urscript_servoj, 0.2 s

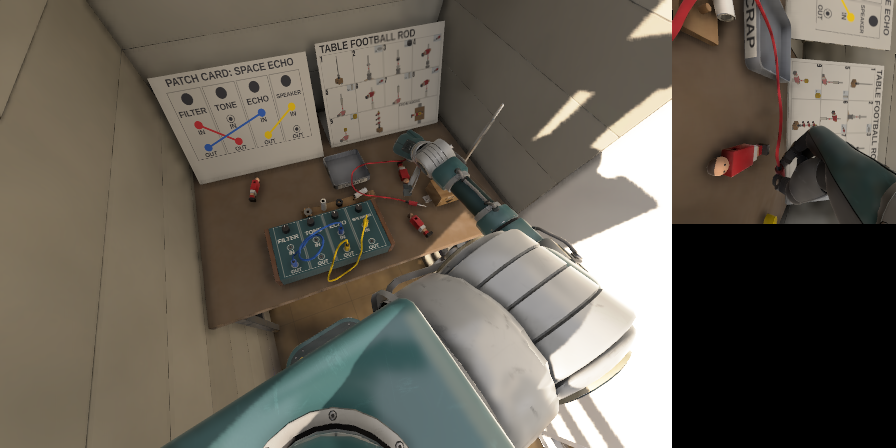R joints -14 47 10 96 20 -39 -24, 479 -531 785, 22 -66 -72, 94 34 -2, 1, tips 15 36 124, 15 60 126, 7 44 64, -10 41 57, -22 41 52. Torso joints 695. Head -30 63. Camera 106 -37 1397, 39 -22 -89, -50 -87 0
servoj([-0.2453, 0.8196, 0.1769, 1.6750, 0.3465, -0.6760, -0.4162])
rq_move(251)
set_thumb([0.015, 0.036, 0.124])
set_index([0.015, 0.060, 0.126])
set_middle([0.007, 0.044, 0.064])
set_ring([-0.010, 0.041, 0.057])
set_little([-0.022, 0.041, 0.052])
set_torso([0.695])
set_head([-0.5218, 1.0982])

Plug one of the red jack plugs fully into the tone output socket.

servoj([-0.2521, 0.8172, 0.1829, 1.6941, 0.3412, -0.6896, -0.4106])
rq_move(255)
set_thumb([0.016, 0.048, 0.120])
set_index([0.017, 0.047, 0.122])
set_middle([0.007, 0.045, 0.063])
set_ring([-0.010, 0.042, 0.057])
set_little([-0.022, 0.041, 0.051])
